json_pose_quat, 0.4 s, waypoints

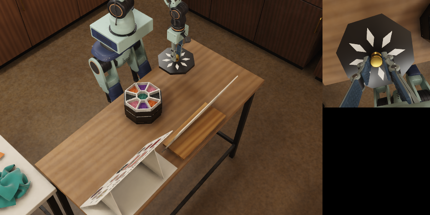R 352 62 177, -1 1 -100, -1 -100 -1, 28. Base. Camera 1192 -1034 1479, -40 47 -78, 75 66 1
{"arm": {"position": [0.352, 0.062, 0.177], "rotation": [0.004, -1.000, 0.003, 0.003], "gripper": 0.028}, "base": [0.000, 0.000, 0.000]}

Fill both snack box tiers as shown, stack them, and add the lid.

{"arm": {"position": [0.358, -0.028, 0.178], "rotation": [-0.002, -1.000, 0.004, 0.003], "gripper": 0.000}}
